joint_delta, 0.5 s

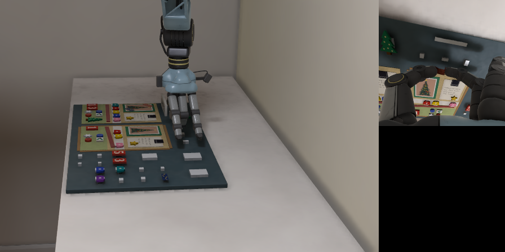R joints 9 86 34 86 102 -37 -22, 704 178 897, 1 -3 -100, 1 -100 3, 16, tips 0 -23 158, 30 118 163, 0 17 159, -30 120 161. Torso joints 903. Camera 249 -1532 1542, 26 90 -34, 96 -27 3

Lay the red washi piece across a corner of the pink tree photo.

R473496505543449503377499t500500499i500505496m500499499r500503498
